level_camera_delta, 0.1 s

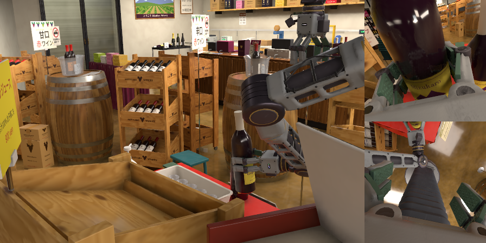R 397 142 1148, 0 100 0, 80 0 60, 112. L 197 493 1226, -86 12 50, 50 -5 87, 72. Camera 580, -1 27 96, 100 3 0

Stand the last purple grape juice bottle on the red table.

R500500500500500500500 L538528522500503509490
